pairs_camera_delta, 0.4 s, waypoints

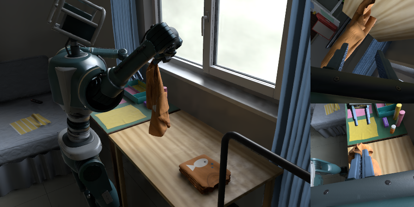R 5 -214 1420, -38 31 87, 84 -28 46, 3. L -108 -151 1679, 47 77 -43, 65 2 76, 56. Base. Camera 1674, -5 -90 -42

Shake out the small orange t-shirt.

R: position x=-2 y=-28 z=-9 rotation rx=-8.0 ry=+3.1 rz=-4.0 grip=-2 | L: position x=+1 y=+18 z=+8 rotation rx=-1.5 ry=+10.7 rz=-12.6 | base forward=+0 left=+0 turn_left=+0.0
